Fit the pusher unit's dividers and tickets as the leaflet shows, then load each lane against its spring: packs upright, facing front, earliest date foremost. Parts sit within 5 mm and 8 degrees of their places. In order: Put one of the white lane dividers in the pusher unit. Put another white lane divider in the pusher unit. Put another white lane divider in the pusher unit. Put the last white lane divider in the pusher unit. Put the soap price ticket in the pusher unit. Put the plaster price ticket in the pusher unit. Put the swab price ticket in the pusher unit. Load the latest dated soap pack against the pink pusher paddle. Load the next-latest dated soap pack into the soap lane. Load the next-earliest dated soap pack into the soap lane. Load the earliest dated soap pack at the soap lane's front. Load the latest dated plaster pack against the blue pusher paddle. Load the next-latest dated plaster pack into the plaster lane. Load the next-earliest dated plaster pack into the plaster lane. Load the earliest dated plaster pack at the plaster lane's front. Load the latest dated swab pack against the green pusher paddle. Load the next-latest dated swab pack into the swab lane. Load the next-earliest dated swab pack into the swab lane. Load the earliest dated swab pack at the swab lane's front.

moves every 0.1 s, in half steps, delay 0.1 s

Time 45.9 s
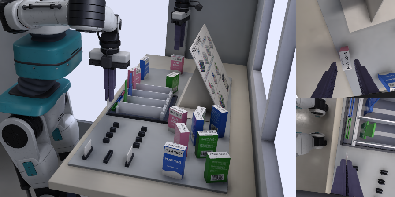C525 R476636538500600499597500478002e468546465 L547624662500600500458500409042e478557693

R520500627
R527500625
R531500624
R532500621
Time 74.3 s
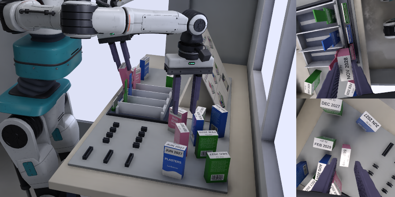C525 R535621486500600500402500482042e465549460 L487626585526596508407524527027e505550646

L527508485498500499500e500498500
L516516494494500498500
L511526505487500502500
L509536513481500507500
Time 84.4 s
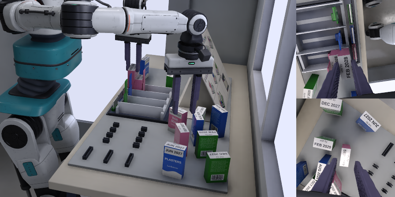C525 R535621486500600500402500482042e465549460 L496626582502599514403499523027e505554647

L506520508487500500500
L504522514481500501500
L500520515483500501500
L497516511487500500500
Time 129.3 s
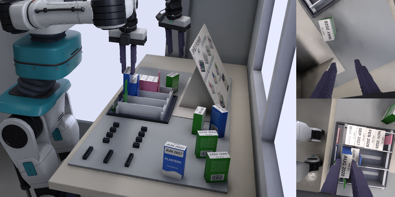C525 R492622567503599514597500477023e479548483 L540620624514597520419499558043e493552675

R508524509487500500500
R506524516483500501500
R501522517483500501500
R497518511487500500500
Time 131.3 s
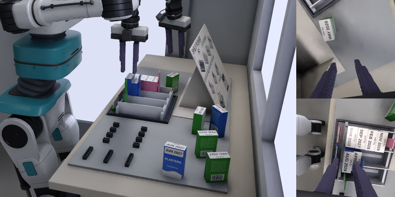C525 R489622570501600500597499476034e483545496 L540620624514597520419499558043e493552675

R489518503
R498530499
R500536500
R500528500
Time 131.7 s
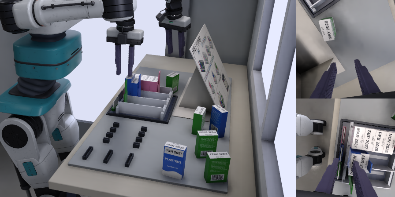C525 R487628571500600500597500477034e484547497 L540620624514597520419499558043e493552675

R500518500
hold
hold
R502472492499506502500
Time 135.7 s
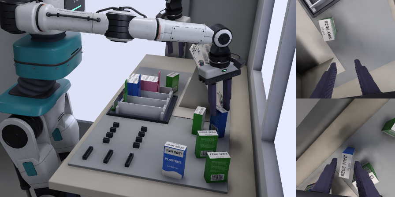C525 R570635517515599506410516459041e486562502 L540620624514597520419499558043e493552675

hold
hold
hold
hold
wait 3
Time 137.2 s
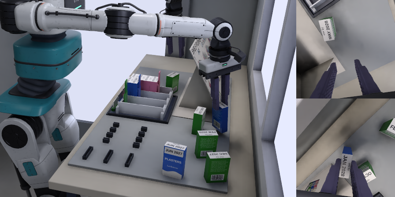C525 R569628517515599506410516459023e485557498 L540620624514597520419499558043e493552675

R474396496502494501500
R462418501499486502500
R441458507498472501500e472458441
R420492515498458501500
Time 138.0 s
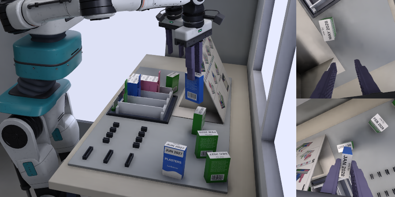C525 R542606520512599508436515424023e472540472 L540620624514597520419499558043e493552675

R377518527496430501500
R377518527496432499500
R376518529498432499500
R376518529498432499500e473500473
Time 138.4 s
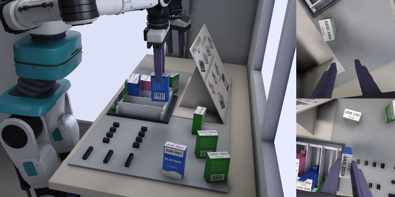C525 R515610527509599510483511402023e463541461 L540620624514597520419499558043e493552675

R377520527496430499500
R377520527496430499500
R388520531499434498500
R405518536501436498500
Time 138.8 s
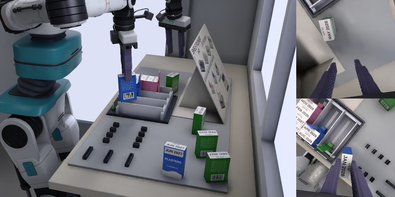C525 R487614533506599510535508407023e458542456 L540620624514597520419499558043e493552675

R439516555501436498500
R488516580501438498500e564500565
R524518601501438498500e578504593
R537518612503434497500e574514602
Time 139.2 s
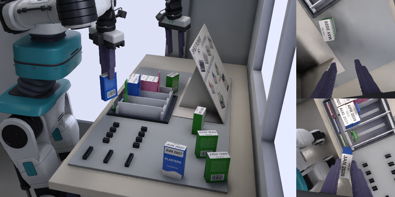C525 R475618548502599512579506439023e470543469 L540620624514597520419499558043e493552675

R538514601506440495500e556518592
R533510579506454495500
R520508550503472497500
R508504521
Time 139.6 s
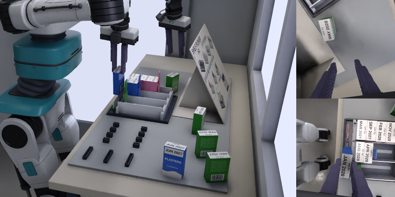C525 R482621567499599514596505473023e479546483 L540620624514597520419499558043e493552675

hold
hold
hold
R521502494501500498500
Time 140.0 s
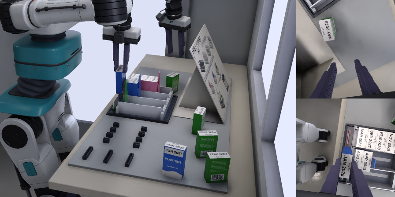C525 R483622569499599514597504477023e480546485 L540620624514597520419499558043e493552675

R541504487501500496500
R549502483
R548502481
R533510487496502499500
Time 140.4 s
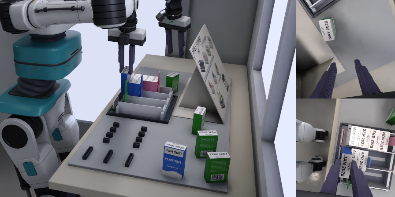C525 R490622567500599515597504478023e479548483 L540620624514597520419499558043e493552675

R516518496492502498500
R508522509487500500500
R504524514483500501500
R500522515483500501500
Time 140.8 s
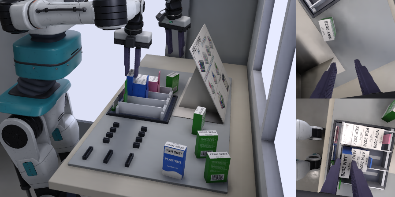C525 R494625567499599511597504477023e481549486 L540620624514597520419499558043e493552675

R494516513487500500500
R493508508
hold
R500502500500500500500
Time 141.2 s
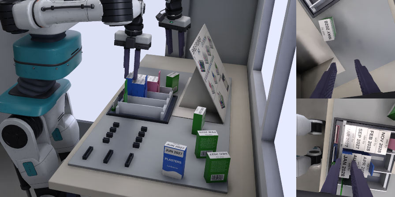C525 R493629569498600501597502477023e484549495 L540620624514597520419499558043e493552675

hold
R500500500500500500513
hold
R502500501
hold
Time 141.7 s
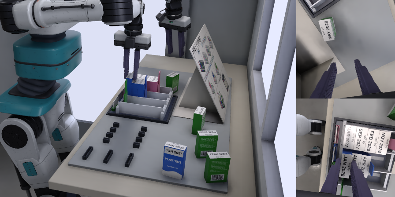C525 R493629569498600501597502477023e484549495 L540620624514597520419499558043e493552675

hold
hold
R498496499
R500476500
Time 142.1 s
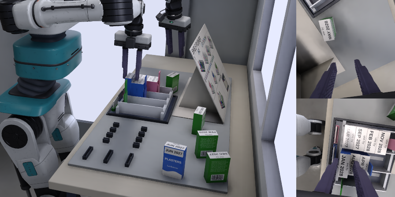C525 R493629569498600501597502477036e484549495 L540620624514597520419499558043e493552675

R498456501499500498500
R474464505
R453484509499500498500
R466504509
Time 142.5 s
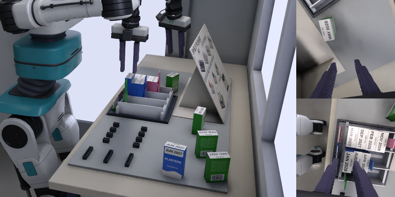C525 R489622570499600500597501477036e483545495 L540620624514597520419499558043e493552675

R490518505
R500532500
R501536498
R500530500
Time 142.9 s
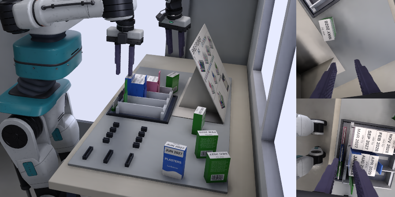C525 R486627571500600500597500477036e484546497 L540620624514597520419499558043e493552675

R500518500
R500508500
R500504500
hold
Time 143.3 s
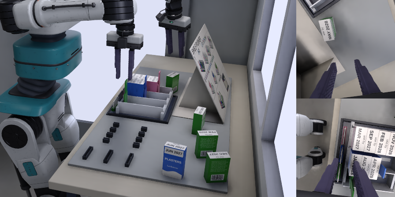C525 R486630571500600500597500477036e484548497 L540620624514597520419499558043e493552675

hold
R502474494500498500500
R505448483500494500503e490468478
R516446455502484501503e482470451
R526458427500474500503
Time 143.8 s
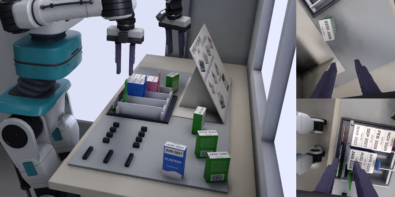C525 R488621566500600501599500483036e482543491 L540620624514597520419499558043e493552675

R537478405500466500503
R540494397499462502500
R539500393499462502500
R541500391498462499500
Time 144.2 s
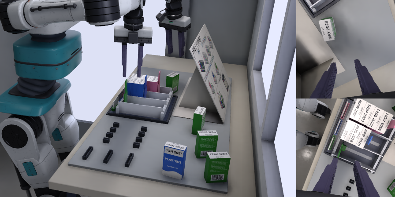C525 R495619547500600501600500507039e476544476 L540620624514597520419499558043e493552675

R542500389498460499500
R541500391498460499500
R539500393498460499500e453508448
R541500393498460499500e455506455
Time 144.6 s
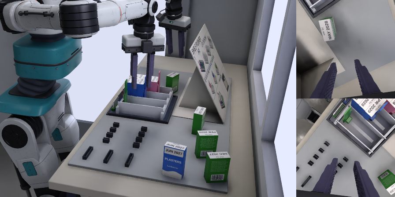C525 R505619519500600501592500540039e461549457 L540620624514597520419499558043e493552675

R541500391498460499500e459508463
R539502391498460499500e462508468
R541502391498460499500
R541500391500460500500
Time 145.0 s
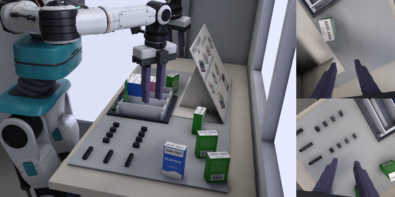C525 R512619497500600500578500562039e454550451 L540620624514597520419499558043e493552675

R541500391500460500500
R541500391498462499500
R541500393498462499500
R539500399499462498500
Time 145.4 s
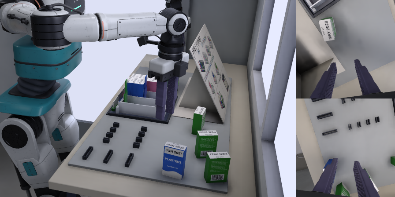C525 R521619473499600501557500582039e450552448 L540620624514597520419499558043e493552675

R531498419499468498500
R523498444496478499500
R513500472496488499500
R504500493
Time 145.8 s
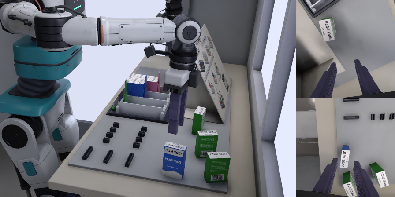C525 R527619456499600500538500593039e452553449 L540620624514597520419499558043e493552675

hold
hold
hold
R502522501
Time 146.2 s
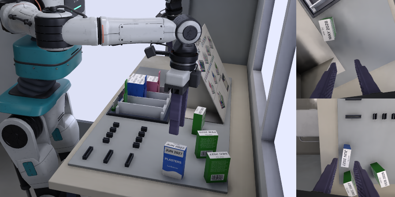C525 R527619456500600500538500593039e452553449 L540620624514597520419499558043e493552675

R504544501
R502554501
R502554501e504516501
R500550500e502512501
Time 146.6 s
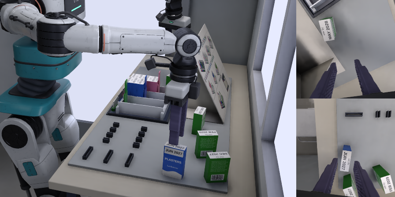C525 R527628456500600500538501593039e453556449 L540620624514597520419499558043e493552675

R500540500
R500522500
R500506500500498500500
R500500500
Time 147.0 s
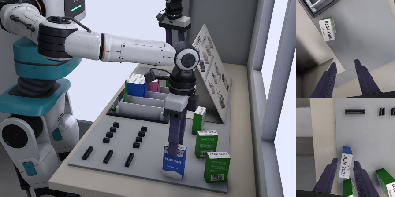C525 R527635456500600500537501593039e453559450 L540620624514597520419499558043e493552675

R500500500500500500483
hold
hold
hold
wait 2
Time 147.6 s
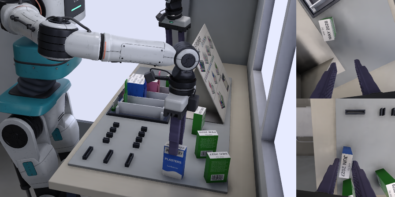C525 R527635456500600500537501593023e453559450 L540620624514597520419499558043e493552675

hold
hold
R493476510500504500500
R482454526502510501500
R460460555502520501500
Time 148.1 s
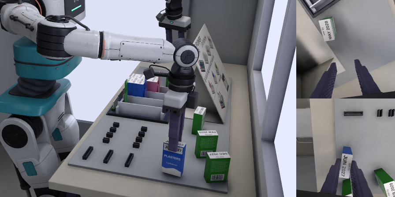C525 R525630459500600500541500591023e451557448 L540620624514597520419499558043e493552675

R440478582501530502500
R430486594503536505500
R426488599503538505500
R423490602503540503500
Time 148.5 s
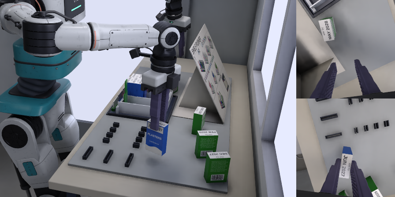C525 R513626476498600501560500580023e446556445 L540620624514597520419499558043e493552675

R425488603503540503500e489488495
R425488603505538506500e503486503
R424490605505538506500e509490505
R426488605505540504500e516492509
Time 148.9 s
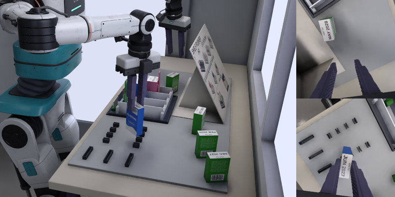C525 R497624499497600503581500559023e444553444 L540620624514597520419499558043e493552675

R428488606505540504500e528490517
R433488609505540504500e541486525
R440488614506540502500e555482540
R450488617506542502500e567482554
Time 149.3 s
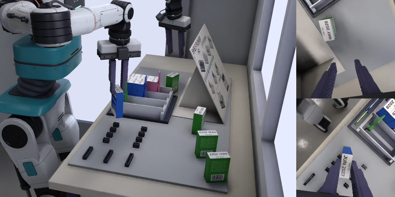C525 R482621523498600507595500532023e451551448 L540620624514597520419499558043e493552675

R463488621506544502500e578478574
R488488624508542502500e579476591
R510486624508542502500
R527488619506538500500
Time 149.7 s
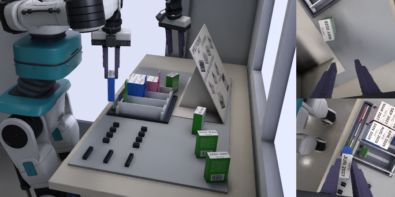C525 R477619549500599511600500500023e467546464 L540620624514597520419499558043e493552675

R535494605504534499500
R530512572504524499500
R517528541504512499500
R507522517
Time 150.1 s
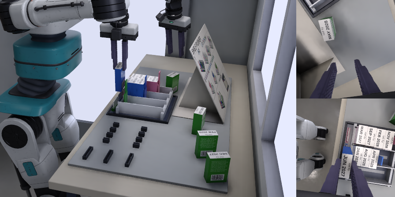C525 R483620568503599513598500478023e479544484 L540620624514597520419499558043e493552675

R503508505
hold
hold
R523504494
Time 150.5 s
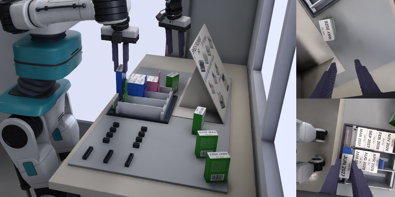C525 R483622569503599514597500477023e480546485 L540620624514597520419499558043e493552675

R541508487
R545506482500502500500
R543504482499502498500
R529510488497500497500
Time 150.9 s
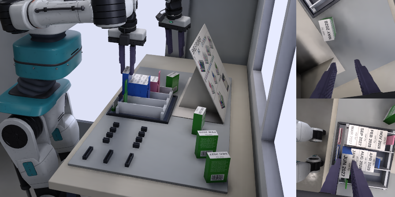C525 R492623566503599514597501477024e479548483 L540620624514597520419499558043e493552675

R515516498494500498500
R508522509487500500500
R506524514483500501500
R502520515483502501500e516494557
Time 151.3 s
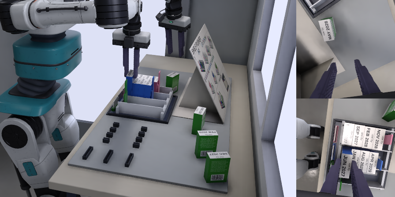C525 R493627568501600506597500477023e482549490 L540620624514597520419499558043e493552675

R498514512487500500500e511492547
R498508506494500500500
hold
hold
